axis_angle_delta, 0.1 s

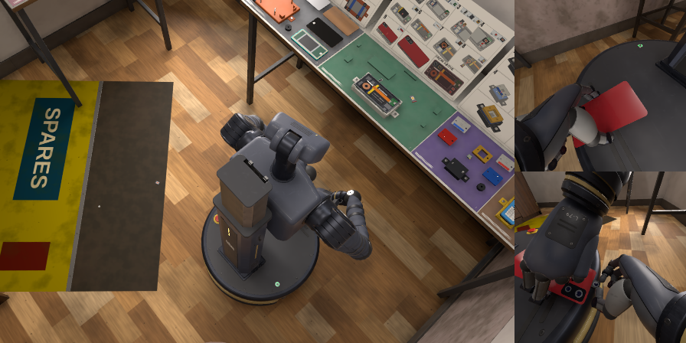R 272 -28 257, -63 10 -77, 13 99 2, 4, tips 18 33 106, 18 60 108, 6 44 67, -10 40 60, -21 39 55. L 182 -20 289, -43 20 -88, 15 98 15, 65, tips 15 -5 124, 23 -88 125, 6 -82 125, -10 -43 56, -22 -41 51. Base. Camera -400 -314 2164, 29 27 -92, 74 -67 4

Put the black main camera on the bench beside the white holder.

right position: 0.1 0.0 0.4; gripper: 0.1; thumb: 0.0 0.1 -0.1; index: 0.0 -0.4 -0.1; middle: 0.0 0.0 -0.1; ring: -0.1 0.1 -0.1; little: 0.0 0.1 -0.1
left gripper: 5.0; thumb: 0.1 -1.0 0.0; index: 0.0 0.6 0.0; middle: 0.0 0.0 0.0; ring: 0.0 0.0 0.0; little: 0.0 0.0 0.0
base: 0.0 0.0 0.0
